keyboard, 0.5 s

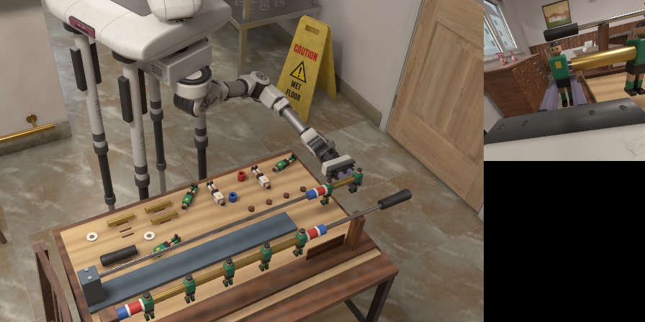R 437 1284 1298, 47 -5 -88, -88 -2 -47, 23. Base. Camera 1371, 3 68 74, 100 -4 0

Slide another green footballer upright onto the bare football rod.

> a16 r1 s9 x23
